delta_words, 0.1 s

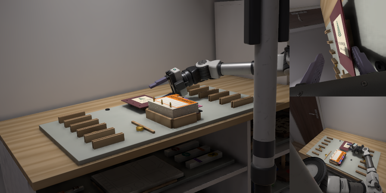R 12 354 1370, -92 30 -27, 26 95 16, 59. Base. Camera 418, -2 26 97, 100 8 0

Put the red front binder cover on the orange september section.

R left 10 down 3 near 3 tipaway 0 B500500500
